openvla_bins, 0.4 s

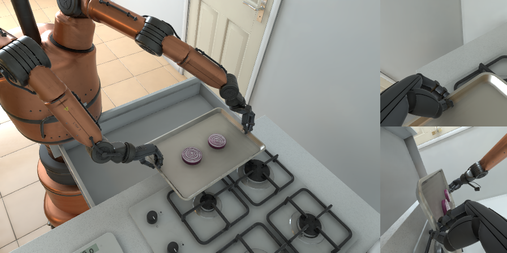R -117 126 1004, 38 69 61, 77 -60 21, 2, tips 13 27 104, 18 41 104, 4 41 104, -10 40 101. L 218 19 1140, 0 95 33, -74 22 -64, 0, tips 13 -37 103, 17 -50 105, 4 -45 105, -10 -46 102. Camera 1839, 9 -66 -74

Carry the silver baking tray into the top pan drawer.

123 124 131 128 128 128 0 128 129 127 128 128 128 128 128 128 128 128 128 124 125 130 128 128 128 0 128 128 128 128 128 128 128 128 128 128 128 128
